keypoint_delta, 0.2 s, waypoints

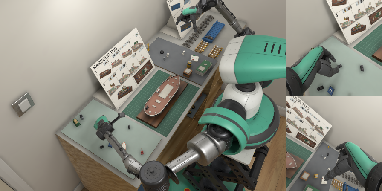R 241 820 1176, -1 100 0, -83 -1 55, 72, tips 15 -12 123, 15 105 124, 6 44 74, -9 40 66, -21 39 60. L -172 1095 689, 25 94 22, 63 2 -78, 10, tips 15 -29 125, 15 -64 125, 6 -43 74, -10 -40 66, -21 -39 60. Base. Camera 1155, 0 77 64, 100 0 0

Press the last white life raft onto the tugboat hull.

R499501500499499503505500496t500500500i500500501m500500501r499500500l500500500 L523493523466512460460513467t500500500i500500500m500500500r500499499l500500500 B500500500
